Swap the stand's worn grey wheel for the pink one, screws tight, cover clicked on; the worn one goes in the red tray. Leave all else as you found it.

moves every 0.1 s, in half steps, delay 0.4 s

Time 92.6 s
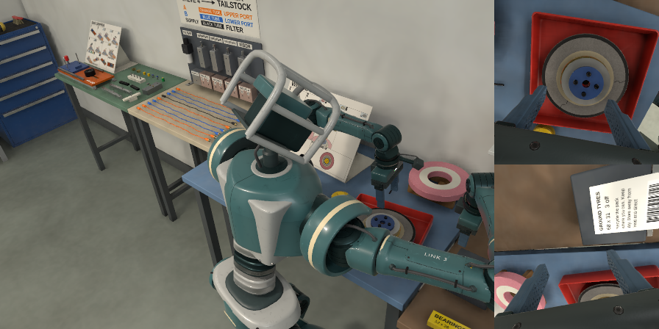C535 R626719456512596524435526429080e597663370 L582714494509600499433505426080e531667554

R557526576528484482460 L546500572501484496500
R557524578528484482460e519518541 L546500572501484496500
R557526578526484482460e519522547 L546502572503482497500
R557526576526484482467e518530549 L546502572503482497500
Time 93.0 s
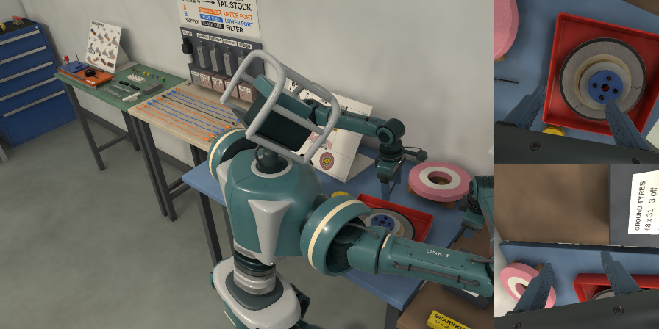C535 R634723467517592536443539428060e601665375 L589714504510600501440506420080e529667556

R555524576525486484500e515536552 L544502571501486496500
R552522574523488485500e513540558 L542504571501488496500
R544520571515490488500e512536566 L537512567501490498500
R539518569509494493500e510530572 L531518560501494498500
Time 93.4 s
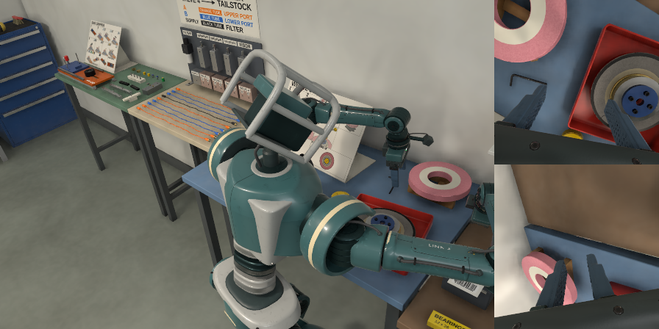C535 R646729483522580556458559431024e605670385 L599714520512599503451509413080e528667558

R533514567 L527520555
R527510559503500499500 L521518548
R517508536 L513512528
hold
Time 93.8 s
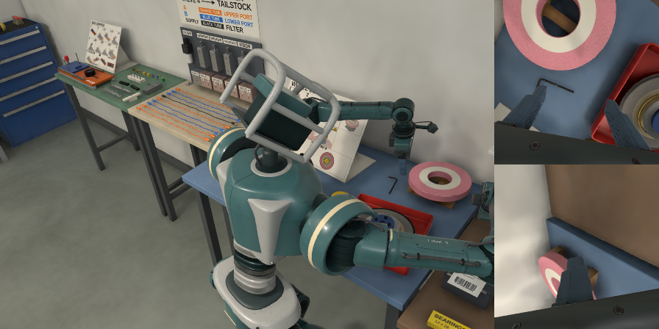C535 R658735502523568570472573438000e609679402 L609716538512599505460510409080e530668556

L500498500
hold
hold
hold
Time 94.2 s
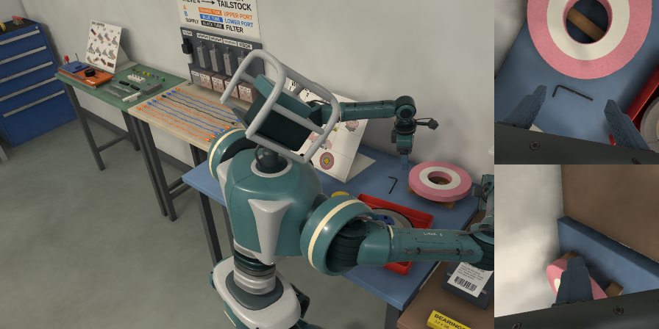C535 R663737512523567571473574439000e609682412 L613720546513599505460510409080e531669554

hold
R502498501
hold
R499500502
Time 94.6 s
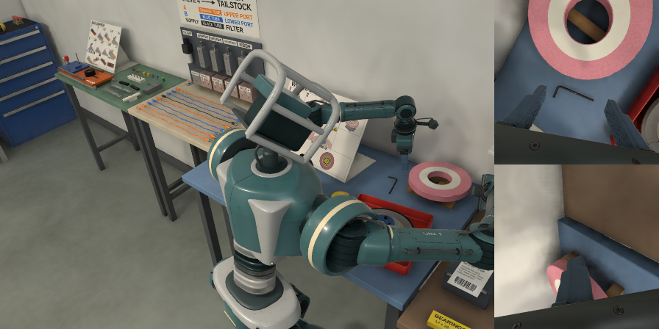C535 R663737512523566571473575439000e609682412 L613719546513599506460510409080e531669554

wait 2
R508514526 L504528508
R513528552 L507558515
R514534560 L510570514
R512526553 L509562505
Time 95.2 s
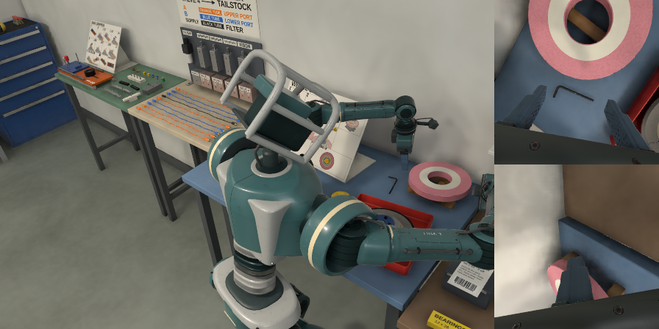C535 R663737512523566571473575439000e609682412 L613719546513599506461510409080e531669554

R508516541 L507552498
R506510530 L507542498e507514488
R498508518 L510526497
R489502513 L515512495
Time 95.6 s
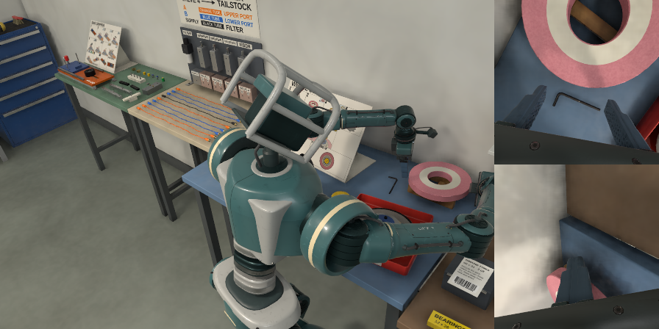C535 R666743524523567571473574439000e606688429 L614733548513599505460510409080e532676552

R486500510 L515504493
R485500507 L516500491
R482502508 L523500489501498498500
R474502512 L528500487
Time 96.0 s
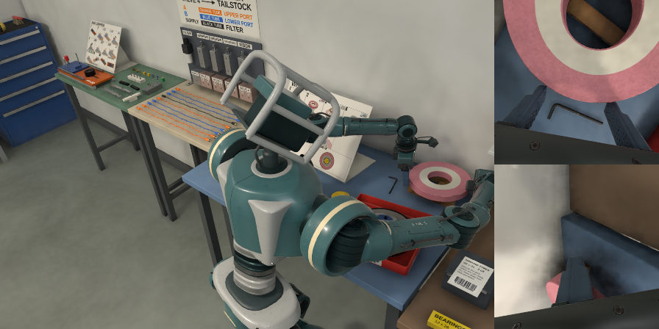C535 R666745528523567571473574439000e604690435 L616739548513599505460510409080e533678550

R470502517
hold
hold
R467502522e501496504 L523498485498498489500
